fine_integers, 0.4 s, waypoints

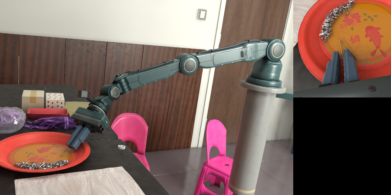R 581 -518 27, 78 -12 -62, -15 -99 0, 8. Camera 1288 -59 398, -92 -31 -24, -35 93 11
58098,-51801,2702,27616,-2160,13368,800

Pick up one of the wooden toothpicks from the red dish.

57801,-51820,1898,27449,-2021,13757,900
